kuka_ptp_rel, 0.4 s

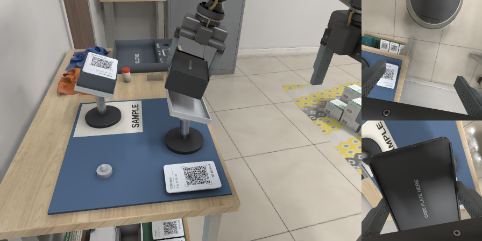R joints 127 54 -122 124 -71 0 81, 496 -365 243, 31 -2 -95, -92 24 -30, 100. L joints 129 -7 -89 116 -68 32 -141, 313 -54 323, 0 0 -100, 0 100 0, 110. Torso joints 757. Base. Camera 641 269 546, -15 -79 -60, -98 18 2

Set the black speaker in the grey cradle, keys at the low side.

R: PTP_REL {A1 -4.03, A2 -2.32, A3 2.11, A4 5.03, A5 0.06, A6 -5.62, A7 -2.32}
R: GRIP(93.9)
L: PTP_REL {A1 0.08, A2 -0.09, A3 0.02, A4 -0.17, A5 -0.03, A6 0.11, A7 -0.07}
